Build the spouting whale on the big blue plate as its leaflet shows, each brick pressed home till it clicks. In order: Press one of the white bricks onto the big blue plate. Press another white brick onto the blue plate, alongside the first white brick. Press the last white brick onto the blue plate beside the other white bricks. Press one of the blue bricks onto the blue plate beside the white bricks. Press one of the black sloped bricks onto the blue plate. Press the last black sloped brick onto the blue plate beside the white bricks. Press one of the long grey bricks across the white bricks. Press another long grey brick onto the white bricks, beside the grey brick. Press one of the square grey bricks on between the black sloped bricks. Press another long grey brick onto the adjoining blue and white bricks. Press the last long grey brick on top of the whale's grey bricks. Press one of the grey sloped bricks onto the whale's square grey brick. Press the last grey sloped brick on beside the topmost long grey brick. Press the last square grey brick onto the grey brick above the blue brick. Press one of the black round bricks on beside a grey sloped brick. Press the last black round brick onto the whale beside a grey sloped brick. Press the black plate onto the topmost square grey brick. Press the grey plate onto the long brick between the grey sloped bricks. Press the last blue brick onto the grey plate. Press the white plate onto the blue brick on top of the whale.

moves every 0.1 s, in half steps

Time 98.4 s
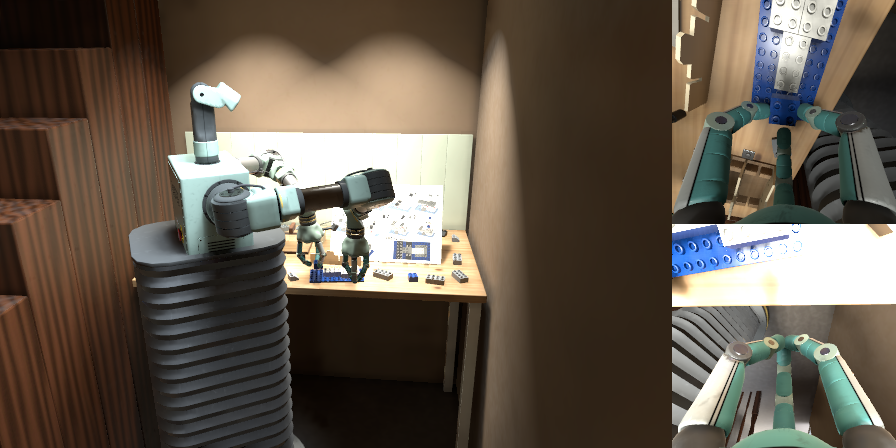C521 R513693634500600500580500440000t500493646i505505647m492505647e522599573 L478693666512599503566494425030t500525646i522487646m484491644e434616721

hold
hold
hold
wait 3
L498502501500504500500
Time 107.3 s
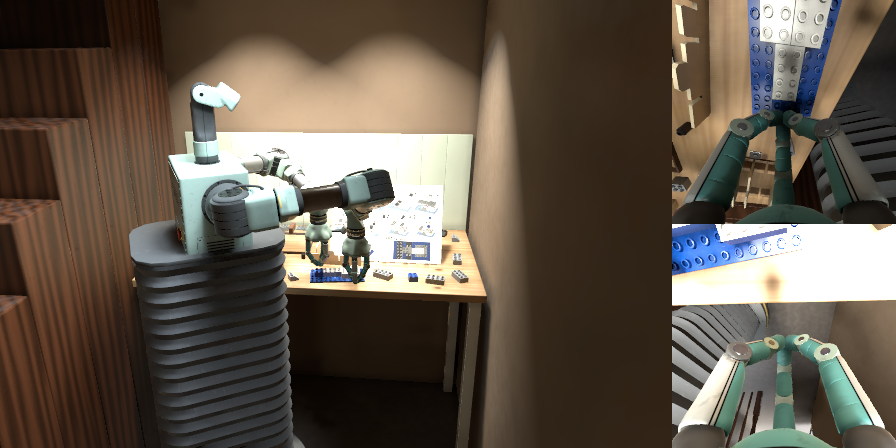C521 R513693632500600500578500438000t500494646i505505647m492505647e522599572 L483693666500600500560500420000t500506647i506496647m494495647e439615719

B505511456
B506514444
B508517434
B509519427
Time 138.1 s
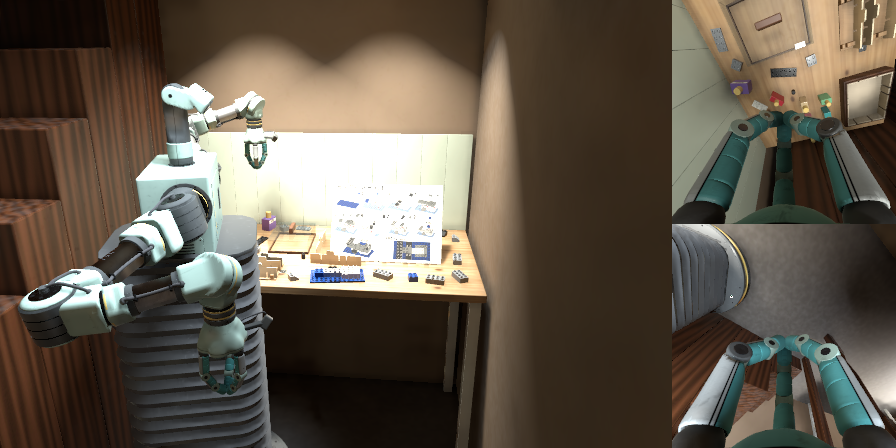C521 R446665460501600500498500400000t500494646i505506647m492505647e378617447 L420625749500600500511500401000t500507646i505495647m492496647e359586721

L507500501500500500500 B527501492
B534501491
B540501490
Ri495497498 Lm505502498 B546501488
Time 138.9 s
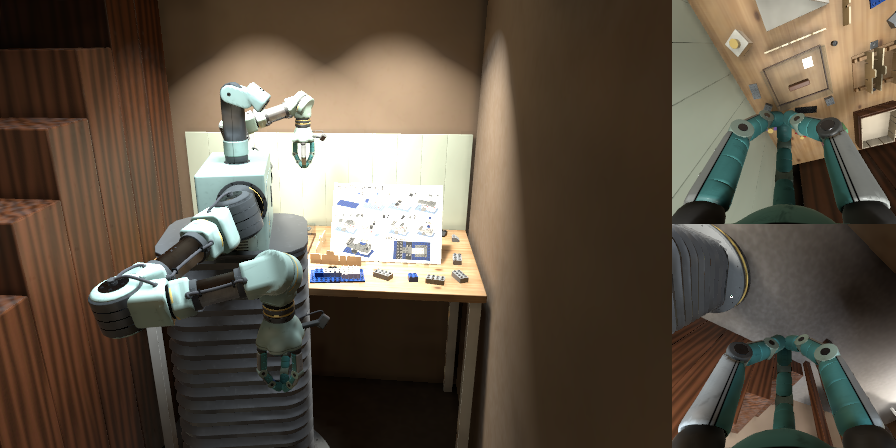C521 R474665462500600500491500400000t500494646i505506647m492505647e404617453 L470625752500600500504500400000t500507646i505495647m492496647e403587728

B566502482
B568502481
Rt500503499 B570502481
B571501481
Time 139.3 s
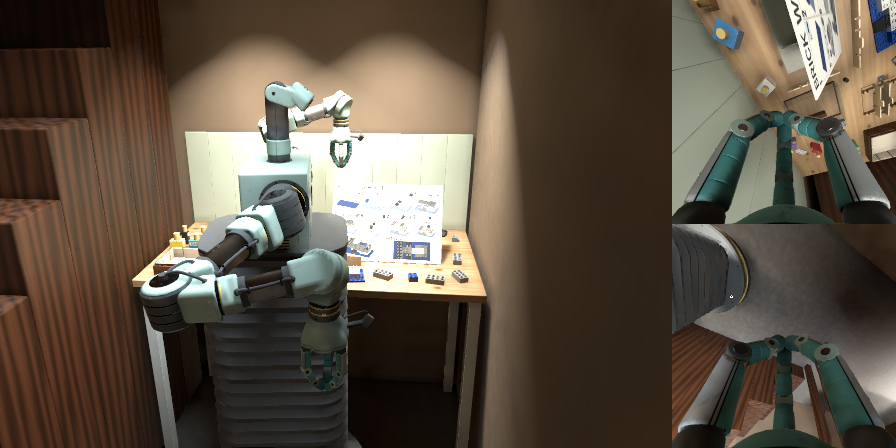C521 R496665463500600500486500401000t500494646i505506647m492505647e424617457 L507625753500600500498500400000t500507646i505495647m492496647e439587732

B570501481
B569502481
B568502481
B566502482
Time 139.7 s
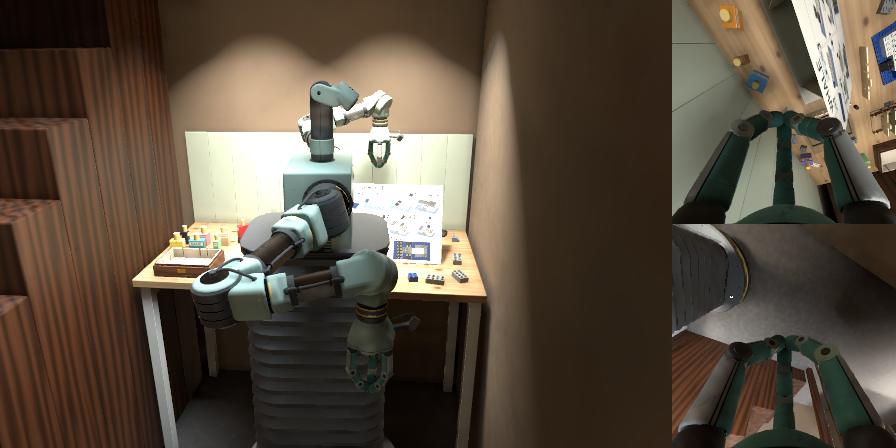C521 R515665462500600500481500402000t500494646i505506647m492505647e445617460 L540625751500600500494500400000t500507646i505495647m492496647e475587734

B562502483
B558502484
B554501485
B550501487
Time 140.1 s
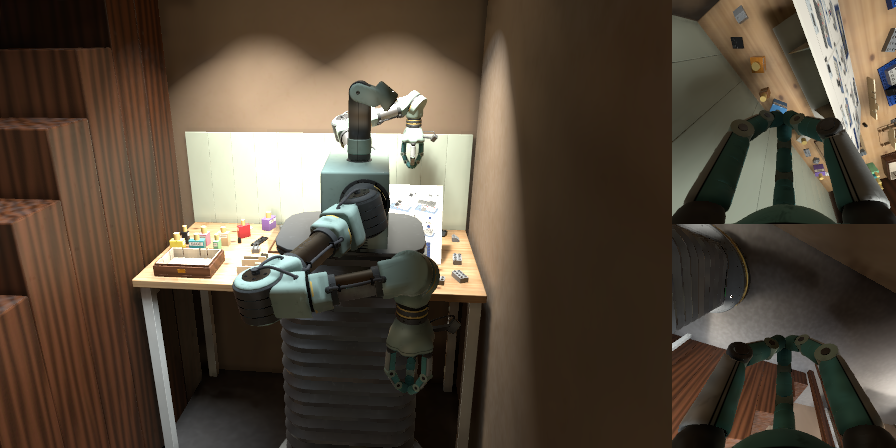C521 R535665460500600500476500403000t500494646i505506647m492505647e463617462 L575626747500600500489500401000t500507646i505495647m492496647e506587734

B544501489
B538501490
B531501491
B525501493
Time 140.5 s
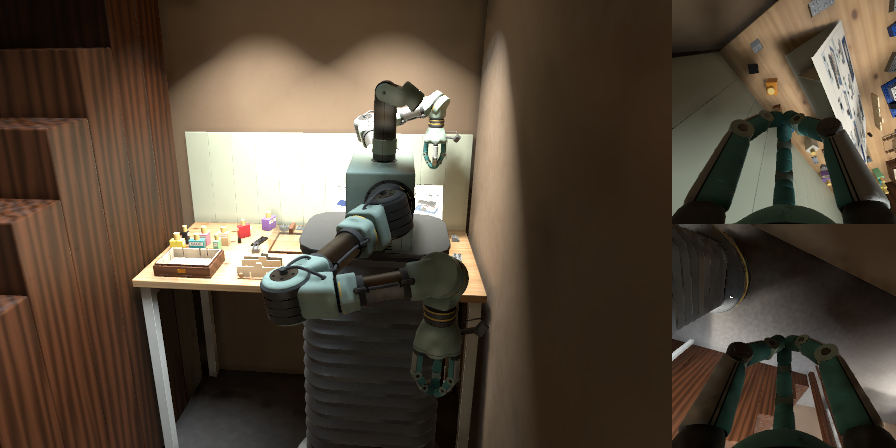C521 R547666458500600500473500404000t500494646i505506647m492505647e476617462 L594625744500600500486500401000t500507646i505495647m492496647e526587733

B518501495
B511501497
hold
hold
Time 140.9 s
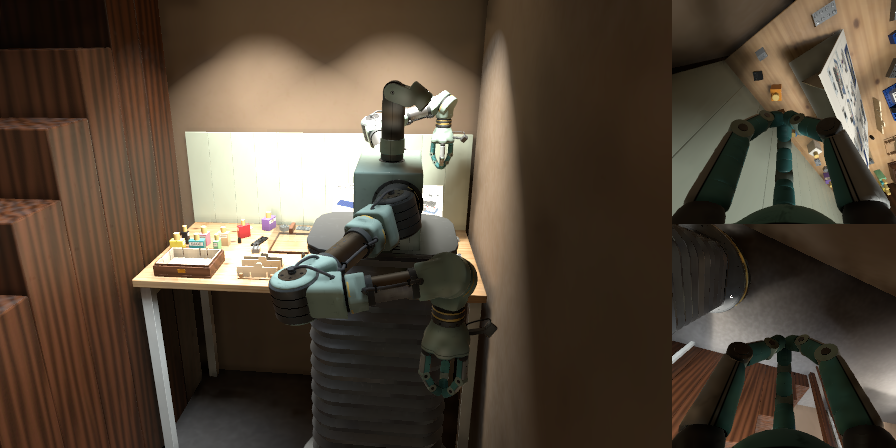C521 R550665458500600500472500404000t500494646i505506647m492505647e480617462 L599625744500600500485500401000t500507646i505495647m492496647e533587732

hold
hold
hold
L507526510500498500500
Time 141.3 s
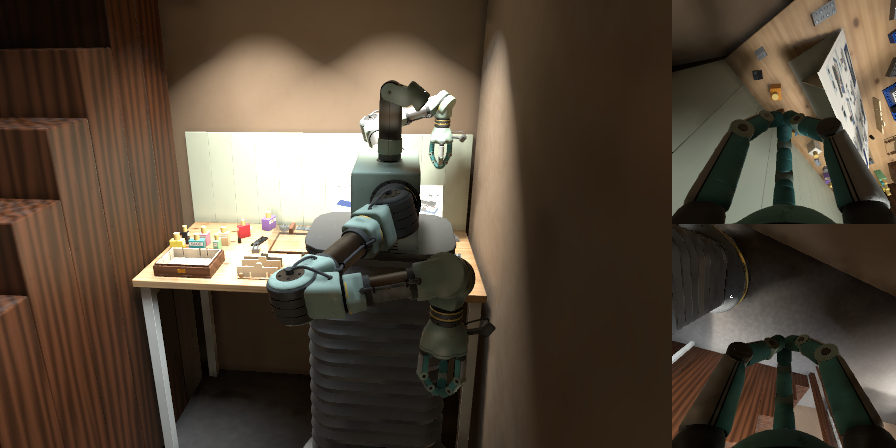C521 R549665458500600500472500404000t500494646i505506647m492505647e480617462 L599625744500600500485500401000t500507646i505495647m492496647e533587732

L511554521500492500500t500501500i500500499m501500499
L515592537499470498500t500514501i512493501m490493501
L518616547497442495500t500523500i522487500m480488500
L520630551496414493500t500524500i522487500m480488500e505572509
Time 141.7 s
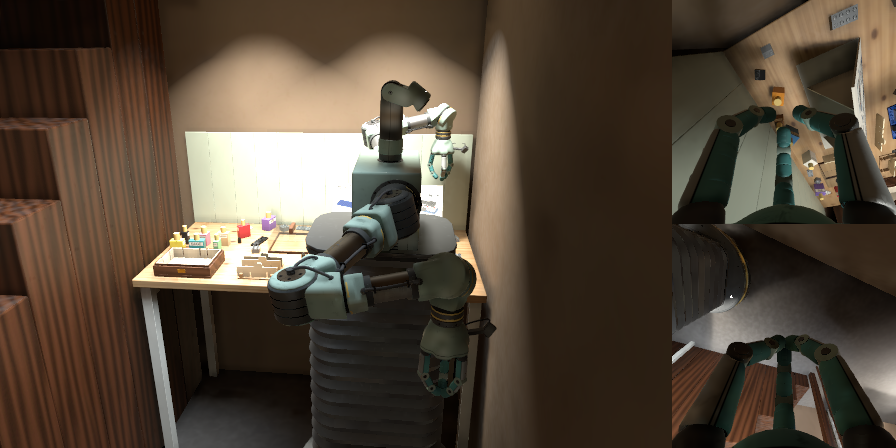C521 R549665458500600500472500404000t500494646i505506647m492505647e480617462 L601640750501600499504499400031t500525647i519487647m480488647e534592733

L521634550497394490500i515492500
L521634545499384489500t500506500i507497500
L519634542502380490500m498499500
L515636537502380490500e506552499
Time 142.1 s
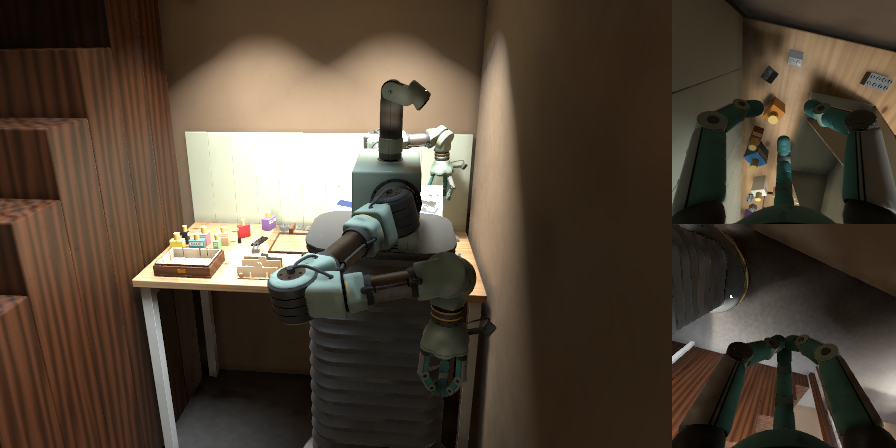C521 R549665458500600500472500404000t500494646i505506647m492505647e480617462 L605660757506600500556497417052t500535647i529482647m471483647e535602734

L512638532503384489500t500499500i500501500e512548501
L510630524504400491500e513544500
R497498499 L507616517505422493500e518536500
L503592510503450496500t500499500i499501500
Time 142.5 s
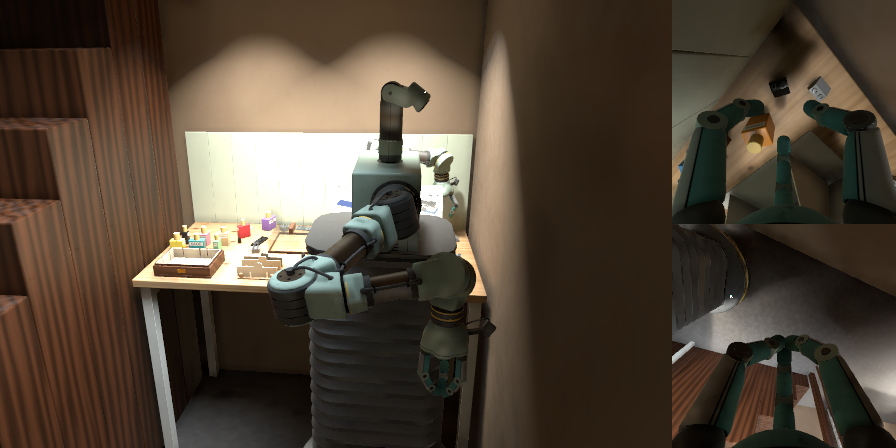C521 R549665458500600500472500404000t500494646i505506647m492505647e480617462 L607682761508599507592495462052t500534647i529483647m471483647e537610734

L500568504501474497500
L498542501
L497522499502496499500
hold
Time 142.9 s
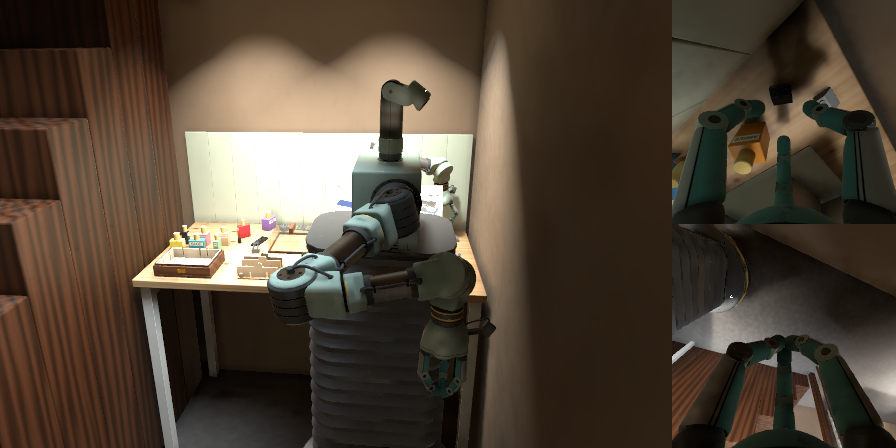C521 R549665458500600500472500404000t500494646i505506647m492505647e480617462 L607691762508599508596494473050t500533647i529483647m471483647e540611734

hold
hold
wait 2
L499506503
L500516504499500498500
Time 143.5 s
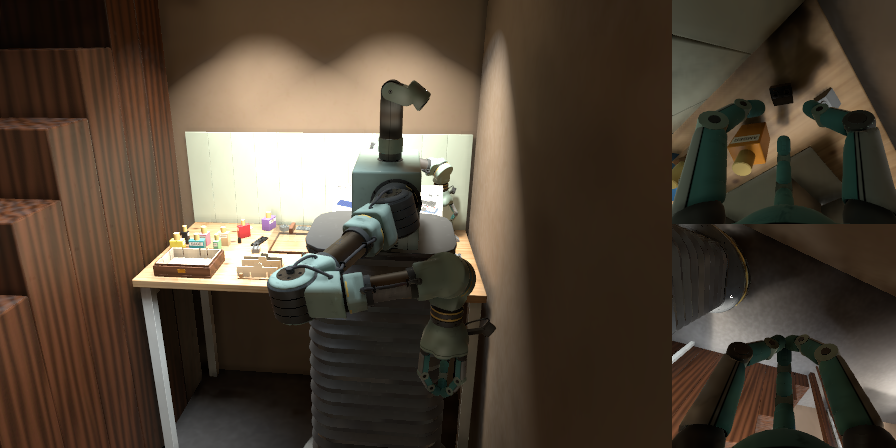C521 R549665458500600500472500404000t500494646i505506647m492505647e480617462 L607692762508599509596494473050t500533647i529483647m471483647e539612734

L501530506
L499538507499498498500
L500542504
L499538503
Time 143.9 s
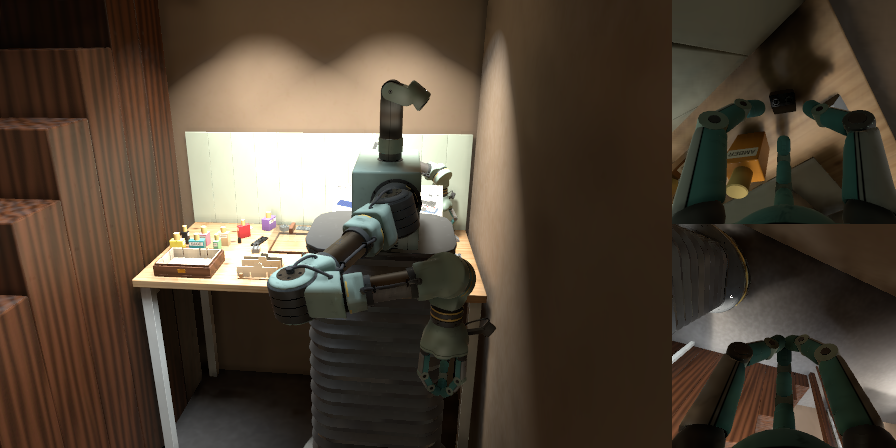C521 R549665458500600500472500404000t500494646i505506647m492505647e480617462 L607699763509599508596493474050t500533647i529483647m471483647e542612734

L500530500
L498520501
L498512501e510494502
Le510490502
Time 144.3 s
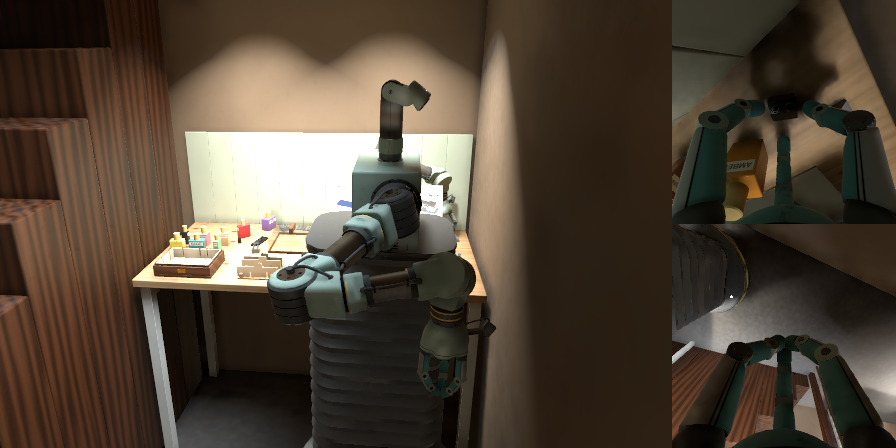C521 R549665458500600500472500404000t500494646i505506647m492505647e480617462 L607702764509599508596493474050t500533647i529483647m471483647e544612735

L497502499
hold
hold
hold
hold
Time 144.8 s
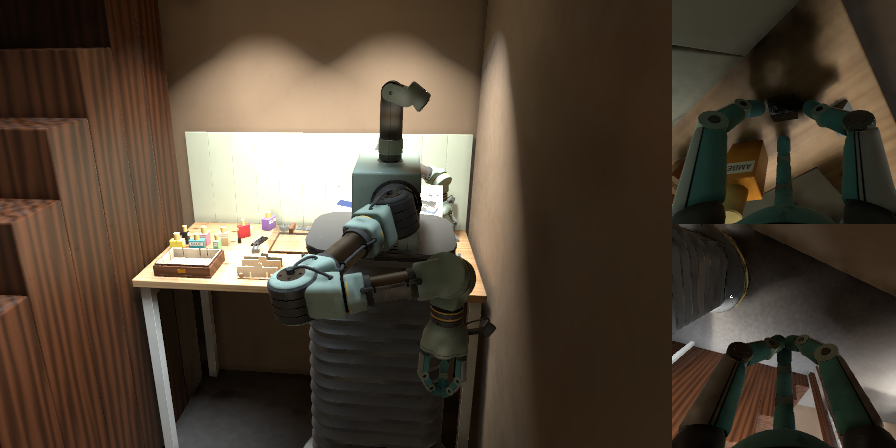C521 R549665458500600500472500404000t500494646i505506647m492505647e480617462 L607703764509599508596493474050t500533647i529483647m471483647e545611735

Lt500491500i492505500m507505500
Lt500488500i489506500m511506500
Lt500494500i498501499m505503500
Lt500497498i494504497m505503498
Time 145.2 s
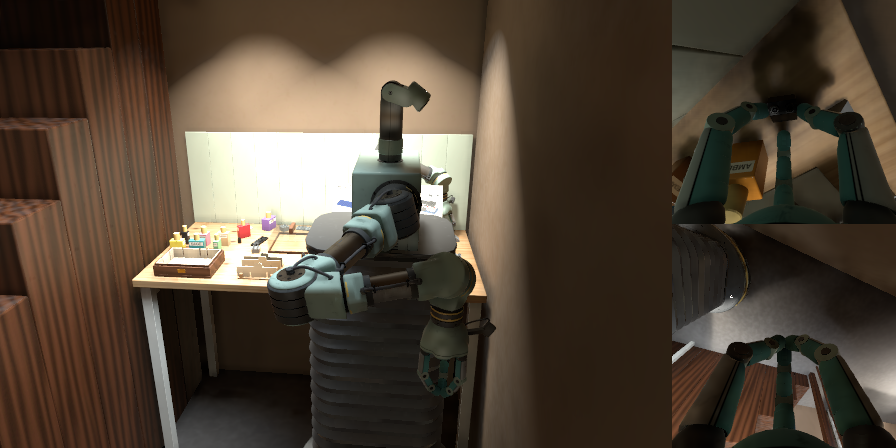C521 R549665458500600500472500404000t500494646i505506647m492505647e480617462 L607703764509599508596493474035t500525647i523486647m479488647e545611735

Lt500497497i493506496m504502497
Lt500495498i491507497m505503498
L499494498t500494499i493506498
L499490498i495506498
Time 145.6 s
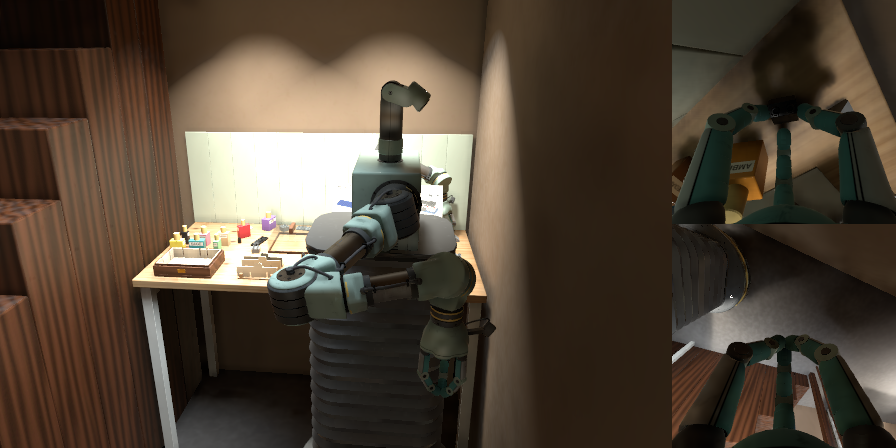C521 R549665458500600500472500404000t500494646i505506647m492505647e480617462 L607703764509599508596493474030t500525646i520486646m483490644e545611735

L499482498
L497476499
L498470501
L497468499
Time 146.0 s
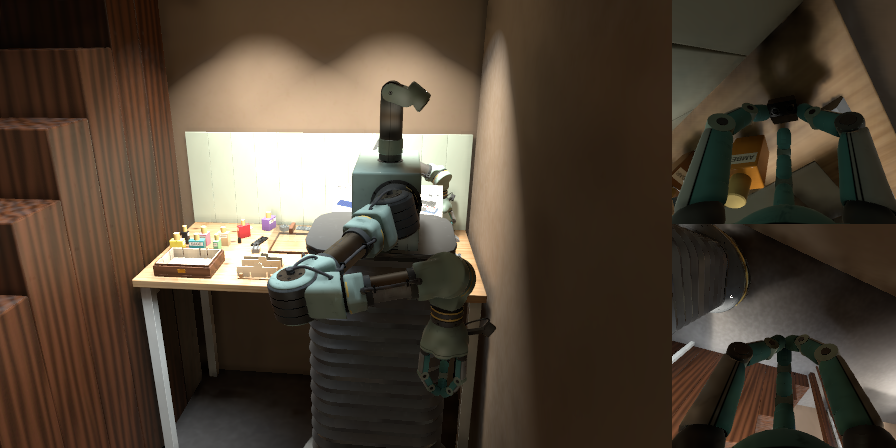C521 R549665458500600500472500404000t500494646i505506647m492505647e480617462 L607699764509599508596493474029t500525647i520486647m484491644e544611735

L500472500
L499480498i496508498
hold
hold
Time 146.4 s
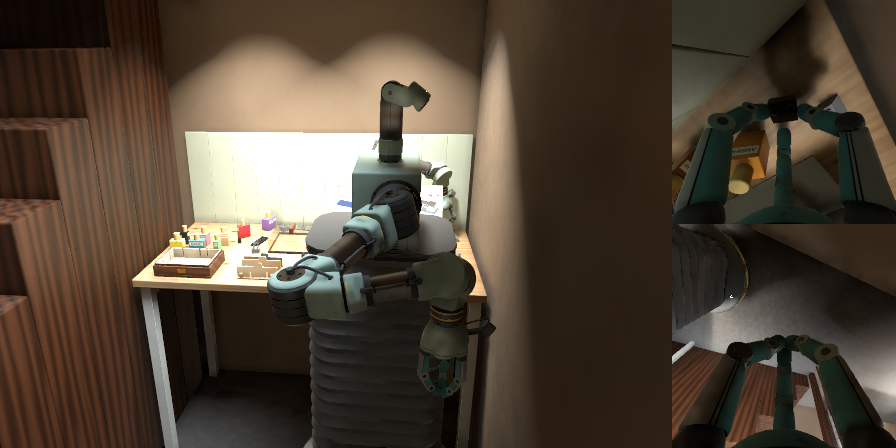C521 R549665458500600500472500404000t500494646i505506647m492505647e480617462 L608696763509599508596493474030t500525647i522487647m484491644e542610735

hold
L497474477
L495444455
L495400442
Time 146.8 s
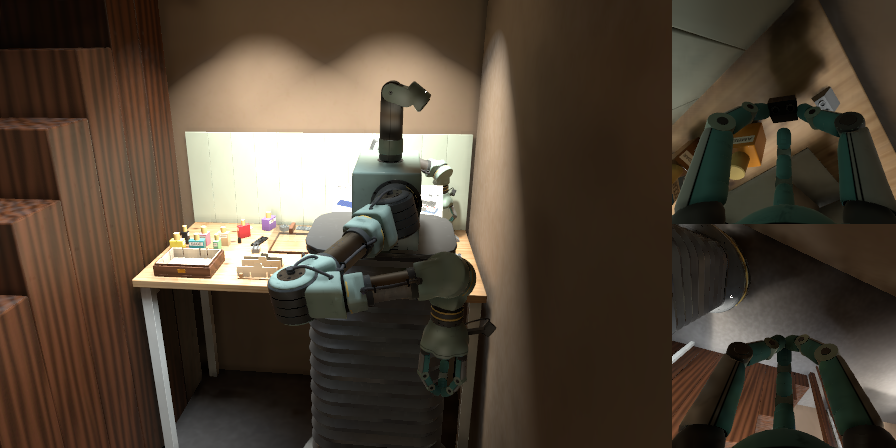C521 R549665458500600500472500404000t500494646i505506647m492505647e480617462 L607692759509599508596493474030t500525647i522487647m484491644e540609735

L496366444e451480496
L494340458e462478497
L492328472e472474499
Re500498500 L486322478e480464497
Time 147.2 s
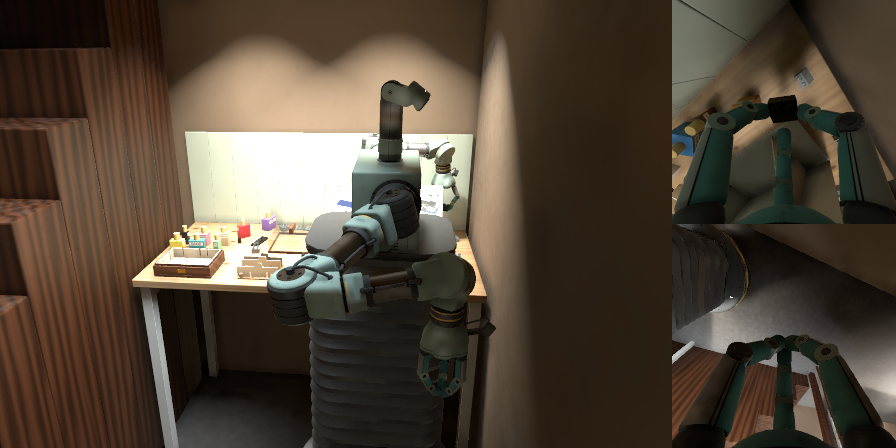C521 R549665458500600500472500404000t500494646i505506647m492505647e480617462 L607667753509599509596493474030t500525647i522487647m484491644e533606734

L482324473e485460497
L474326464e489456497
L472328458
L469342458
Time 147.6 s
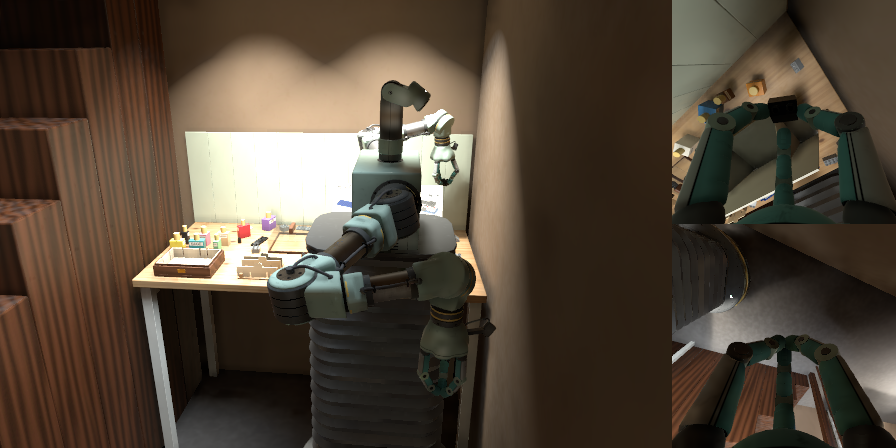C521 R549665458500600500472500404000t500494646i505506647m492505647e480617462 L603639748509599509596493474030t500525647i522487647m484491644e530599733

L473362460
L479412468
L486460478
L492492488
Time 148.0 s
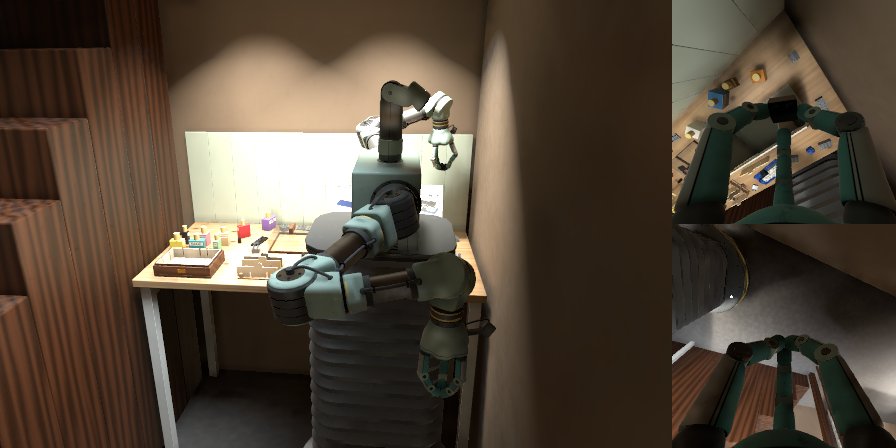C521 R549666458500600500472500404000t500494646i505506647m492505647e480617462 L599625743509599509596493474030t500525647i522487647m484491644e529592733

L495502496
hold
hold
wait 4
L499498503
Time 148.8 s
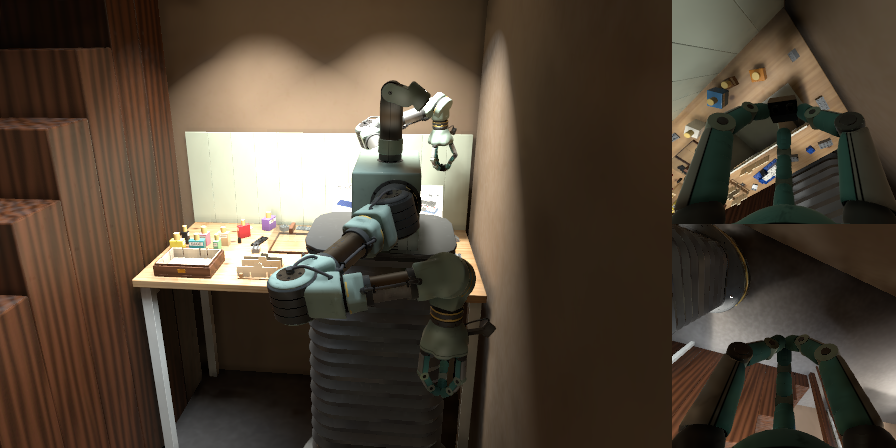C521 R549665458500600500472500404000t500494646i505506647m492505647e480617462 L599626742509599508596493474030t500525647i522487647m484491644e529592733

hold
hold
hold
hold
B498500500
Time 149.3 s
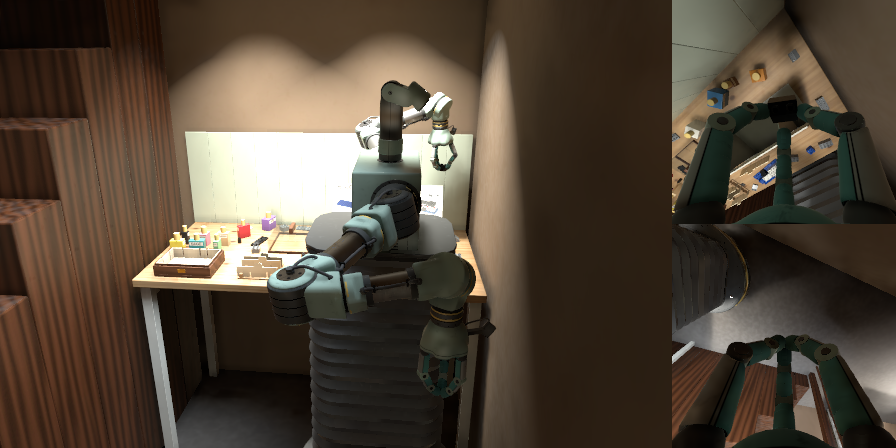C521 R549665458500600500472500404000t500494646i505506647m492505647e480617462 L599626743509599508596493474030t500525647i522487647m484491644e529592733

B493500502
L497498499 B486499504
B478499506
B469499508
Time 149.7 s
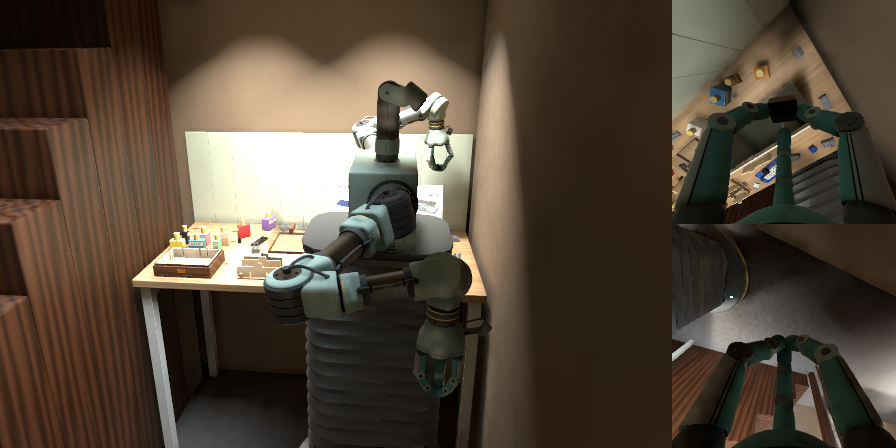C521 R546666458500600500473500404000t500494646i505506647m492505647e476617462 L594626744508599508597494475030t500525647i522487647m484491644e522592733

B462498510
B455498512
B450497514
B444497516
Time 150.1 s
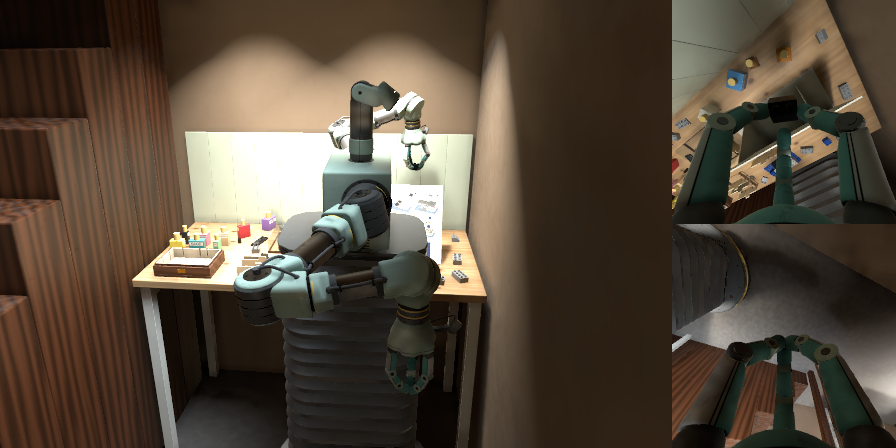C521 R532665460500600500477500403000t500494646i505506647m492505647e462617462 L570626747509599509597493478030t500525647i522487647m484491644e500592734

B439497517
B435497518
B431496518
B429496519
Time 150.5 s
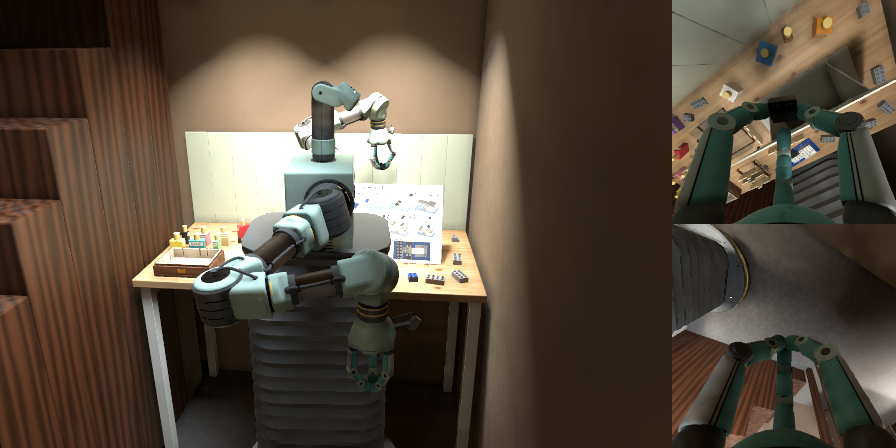C521 R515665462500600500481500402000t500494646i505506647m492505647e443617460 L541626750508599509598494482030t500525647i522487647m484491644e467592734

B427496520
B426496521
B426496520
B427496520
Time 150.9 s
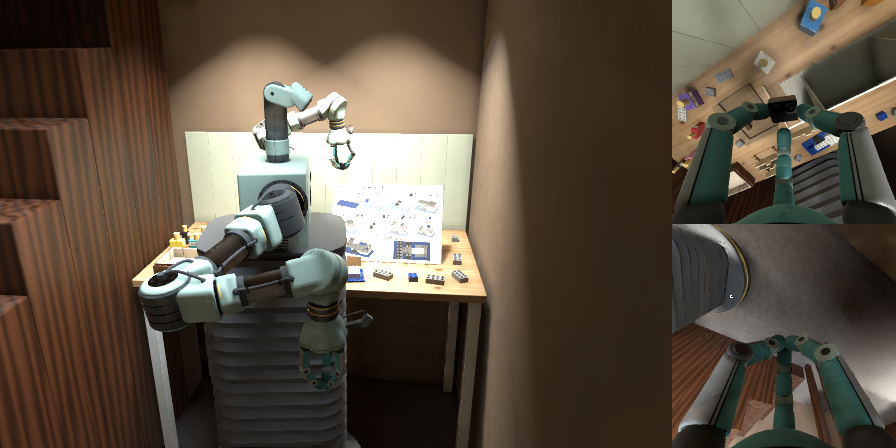C521 R490665463500600500487500401000t500494646i505506647m492505647e420617457 L497626752508599509599493489030t500525647i522487647m484491644e428592732

B429496519
B431496519
B434496518
B438496517
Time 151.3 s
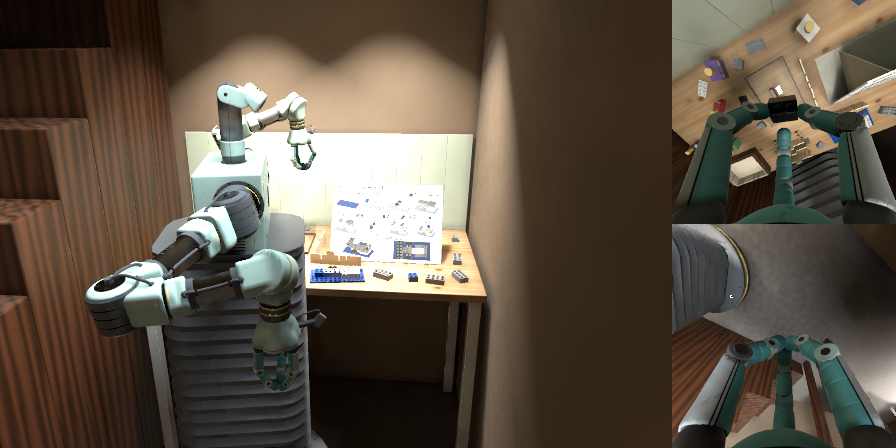C521 R468665463500600500493500400000t500494646i505506647m492505647e399617453 L459626752507599510600493494030t500525647i522487647m484491644e392592728

B444497515
B450498513
B456498512
B462498510
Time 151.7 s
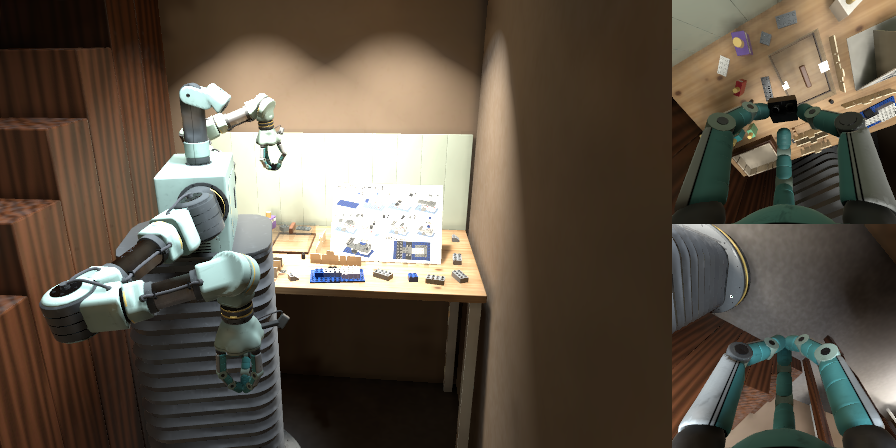C521 R451665461501600500496500400000t500494646i505506647m492505647e384617449 L431625750507599510600493498030t500525647i522487647m484491644e366592723

B469499509
B477499506
B485499504
hold
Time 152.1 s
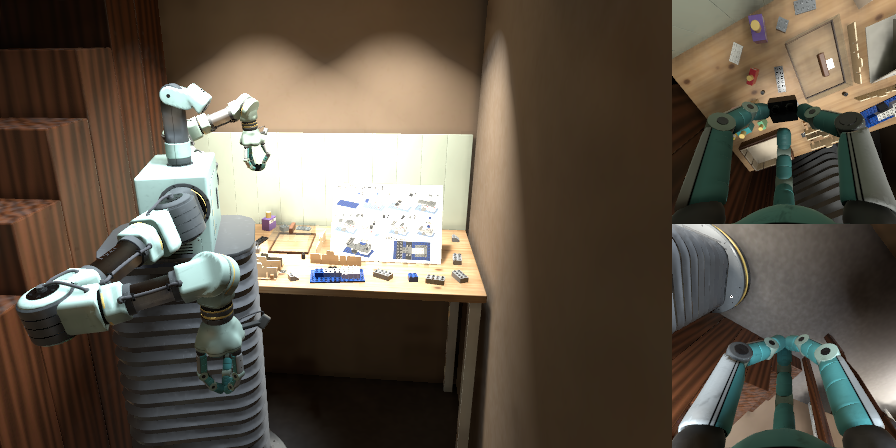C521 R444665461501600500498500400000t500494646i505506647m492505647e376617447 L418626749507599510600493500030t500525647i522487647m484491644e353592721

hold
hold
hold
hold
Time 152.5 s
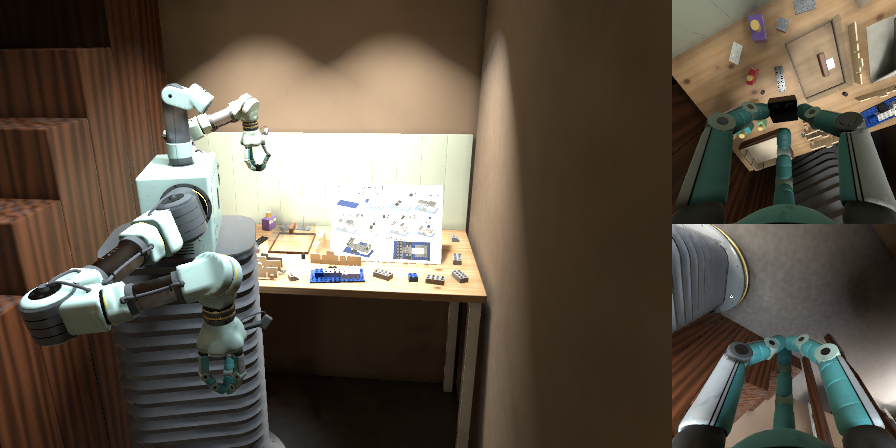C521 R445666461500600500499500400000t500494646i505506647m492505647e376617447 L419626749506599510600494500030t500525647i522487647m484491644e353592721

hold
Rt500504499
hold
hold
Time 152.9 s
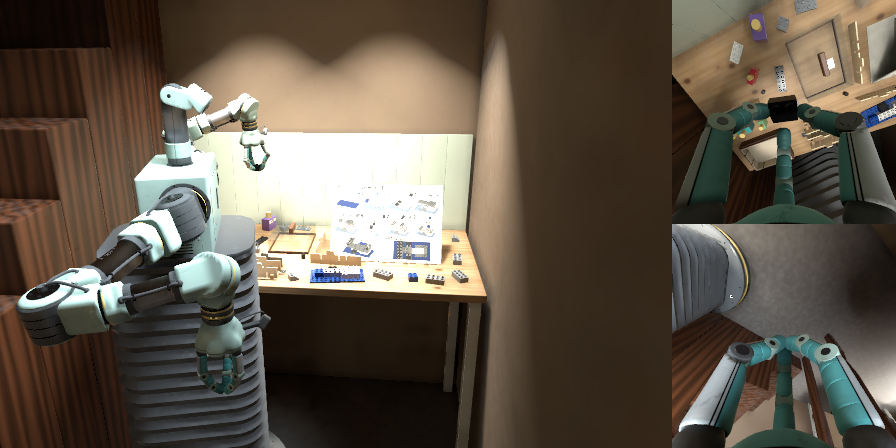C521 R444665461500600500498500400000t500494647i505506647m492505647e376617447 L418626749507599510600493500030t500525647i522487647m484491644e353592721

Rt500503498
hold
hold
hold
L512486489
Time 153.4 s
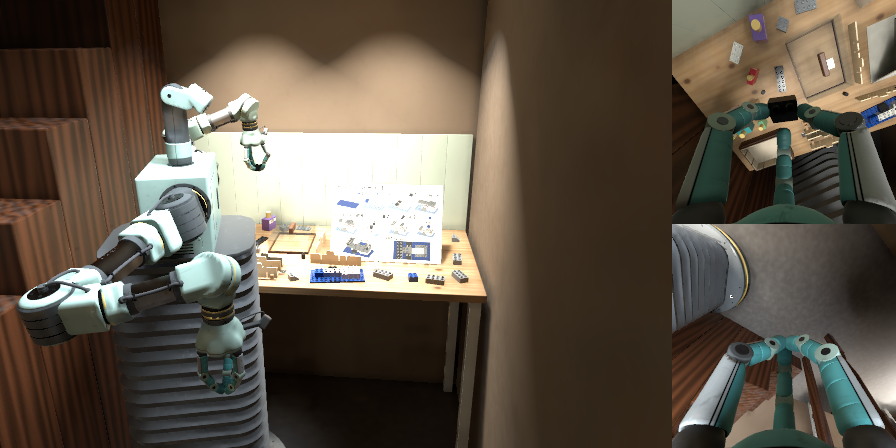C521 R444665461500600500498500400000t500494646i505506647m492505647e376617447 L418626749507599510600493500030t500525647i522487647m484491644e353592721

L532482479
L562512459500496500500
L586556444500494500500
L604594435500490500500
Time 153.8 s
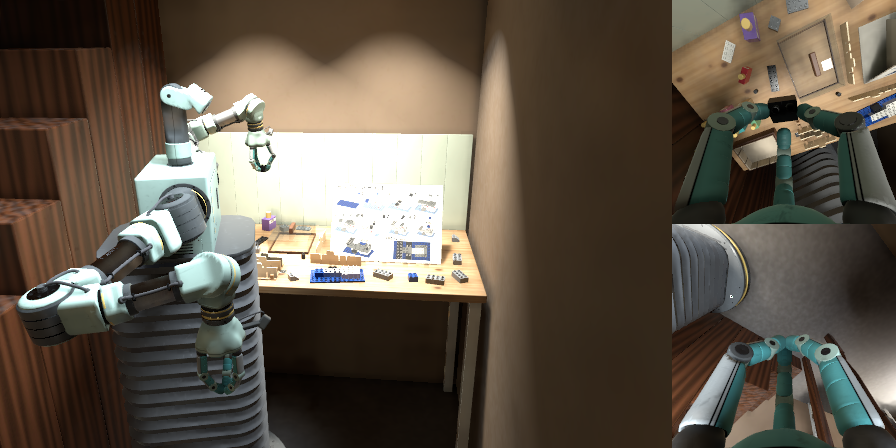C521 R444665461500600500498500400000t500494646i505506647m492505647e376617447 L426627744506599511600493502030t500525647i522487647m484491644e358593723

L610610429500490500500
L612614429500488500500
L612614426500486500500
L611612422499486498500
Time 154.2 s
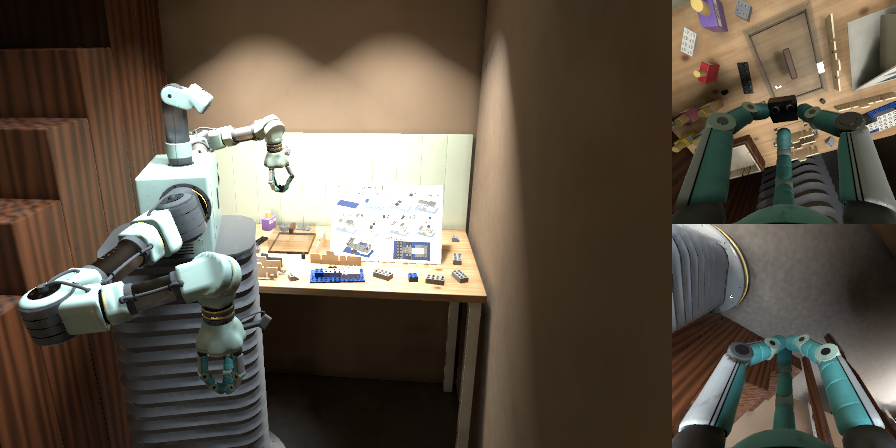C521 R444665461500600500499500400000t500494646i505506647m492505647e376617447 L444646733505599511600494508030t500525647i522487647m484491644e372600728

L610608416499484498500
L607602406499484498500
L604592396500484500500
L599580383500484500500
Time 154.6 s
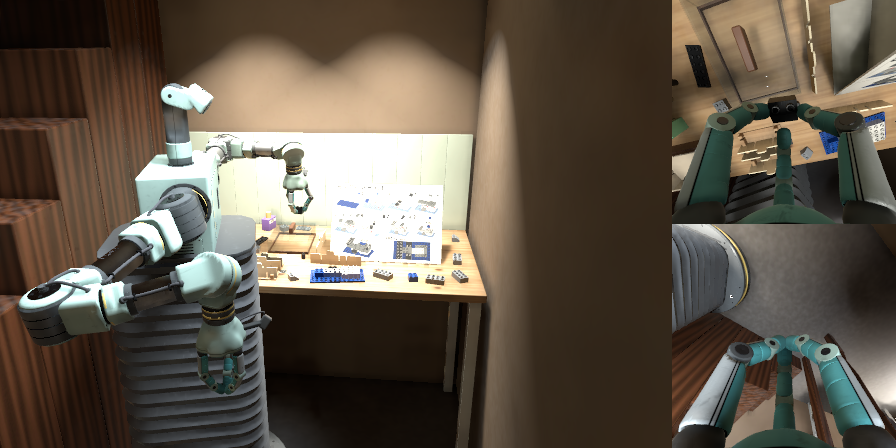C521 R444665461500600500498500400000t500494646i505506647m492505647e376617447 L462663718504599511598494517030t500525647i522487647m484491644e392605731

L595566370500482500500e647540484
L588550357499482498500e650540472
L581532348501484497500
L573520341501484497500
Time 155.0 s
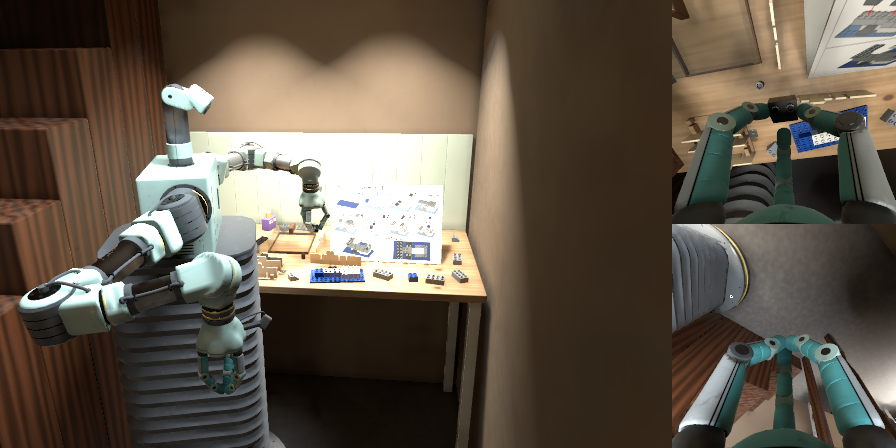C521 R444665461500600500499500400000t500494646i505506647m492505647e376617447 L477673696503599512596494526030t500525647i522487647m484491644e416612727

L566516337500486500500
L560524338500486500500
L557538344499488498500
L545564370499490498500
